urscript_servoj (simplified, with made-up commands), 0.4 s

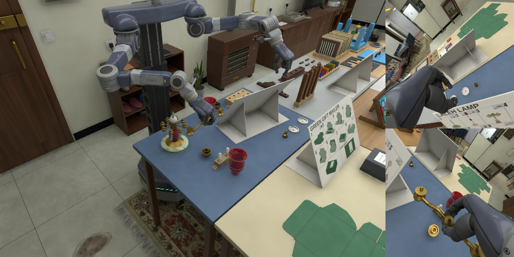R joints 38 78 -90 85 70 -52 28, 543 -81 215, -5 12 -99, 90 43 1, 19, tips 16 29 124, 24 62 125, 7 64 125, -10 43 55, -22 42 51. L joints 56 94 -80 77 72 -70 30, 579 361 351, 1 5 -100, -99 -15 -1, 12, tips 15 -28 124, 15 -66 125, 6 -43 74, -10 -40 66, -21 -39 60. Torso joints 645. Base. Camera 1275 -666 917, -64 45 -63, 57 82 0
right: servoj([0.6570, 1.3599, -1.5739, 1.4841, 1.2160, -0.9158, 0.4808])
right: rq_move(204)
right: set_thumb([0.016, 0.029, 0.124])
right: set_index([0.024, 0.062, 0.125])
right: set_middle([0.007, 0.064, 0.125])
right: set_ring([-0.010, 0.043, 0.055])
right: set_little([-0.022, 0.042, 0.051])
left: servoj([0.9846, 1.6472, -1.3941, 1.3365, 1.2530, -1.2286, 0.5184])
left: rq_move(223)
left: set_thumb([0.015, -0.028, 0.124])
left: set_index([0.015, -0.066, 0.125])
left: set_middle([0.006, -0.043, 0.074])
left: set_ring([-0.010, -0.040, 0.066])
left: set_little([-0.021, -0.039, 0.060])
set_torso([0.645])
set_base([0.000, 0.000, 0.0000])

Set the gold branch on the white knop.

right: servoj([0.9691, 1.3942, -1.5654, 1.8089, 1.3594, -0.9817, 0.3100])
right: rq_move(243)
right: set_thumb([0.019, 0.052, 0.116])
right: set_index([0.022, 0.050, 0.121])
right: set_middle([0.006, 0.052, 0.120])
right: set_ring([-0.010, 0.042, 0.056])
right: set_little([-0.022, 0.041, 0.051])
left: servoj([0.9841, 1.6446, -1.3961, 1.3362, 1.2514, -1.2264, 0.5187])
left: rq_move(222)
left: set_thumb([0.016, -0.027, 0.124])
left: set_index([0.016, -0.066, 0.125])
left: set_middle([0.006, -0.044, 0.074])
left: set_little([-0.022, -0.039, 0.059])
set_torso([0.646])
set_base([0.000, 0.000, -0.0001])
